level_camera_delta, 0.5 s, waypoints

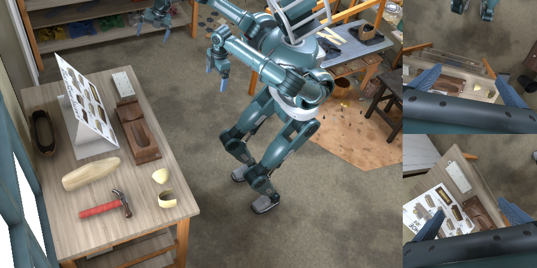R -147 1135 1504, -27 96 -3, 96 27 4, 110. L 132 1108 1214, 0 100 0, 44 0 -90, 110. Base. Camera 1476, 5 77 64, 100 -7 0

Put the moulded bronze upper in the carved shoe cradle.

R483493516503516506500 L500500500
